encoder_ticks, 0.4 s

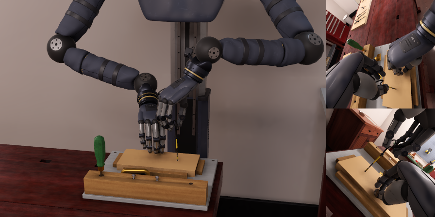R joints 30 29 -89 103 -31 -58 87, 430 -2 38, 36 14 -92, 87 32 38, 1, tips 15 39 124, 21 55 125, 4 55 125, -12 56 122, -27 58 110. L joints 37 34 -61 109 47 -62 1, 450 44 129, 0 5 -100, -50 86 4, 17, tips 15 -31 125, 21 -63 126, 4 -64 125, -12 -65 122, -27 -65 110. Torso joints 916. Base. Camera 1688 273 652, -91 -19 -36, -20 98 -1
2385,2378,1040,3218,1695,1391,3040,1,15,39,124,21,55,125,4,55,125,-12,56,122,-27,58,110,2470,2435,1353,3285,2580,1340,2057,17,15,-31,125,21,-63,126,4,-64,125,-12,-65,122,-27,-65,110,916,0,0,2048

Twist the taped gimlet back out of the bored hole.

2383,2375,1038,3204,1694,1398,3044,16,15,24,127,21,55,125,4,54,125,-12,56,122,-28,58,110,2465,2432,1352,3275,2572,1344,2061,0,15,-40,125,21,-53,126,4,-55,126,-12,-55,122,-27,-55,109,915,0,0,2048
